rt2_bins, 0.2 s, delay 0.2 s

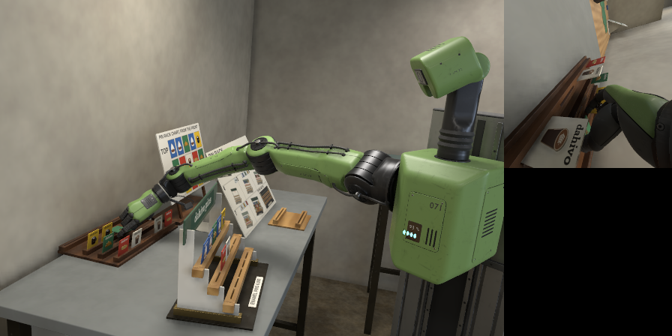R 386 -792 34, 30 -60 -74, 90 45 0, 29, tips 20 14 125, 21 82 125, 5 35 76, -9 33 67. Base. Camera 949 390 552, -65 -72 -23, -75 65 7

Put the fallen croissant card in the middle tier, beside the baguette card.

0 128 128 128 128 128 128 184 128 130 128 128 126 128 128 128 128 128 128 128 128 128 128
